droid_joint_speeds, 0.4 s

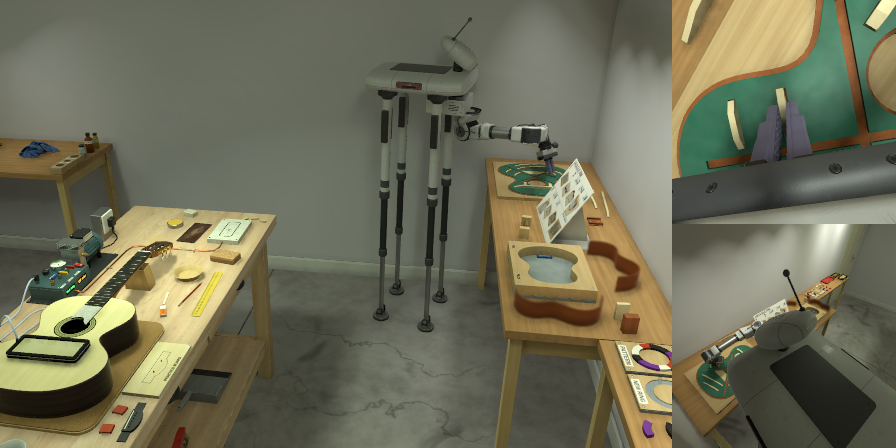R joints 26 98 -100 120 -109 93 127, 677 175 52, 37 -23 -90, -53 -85 -1, 7. Torso joints 685. Base. Camera 846 -3214 1256, -35 83 -43, 92 38 -1

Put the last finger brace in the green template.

[-0.01, -0.02, -0.04, 0.00, -0.04, -0.02, 0.01, 1.00, 0.000, 0.000, 0.000, 0.000]
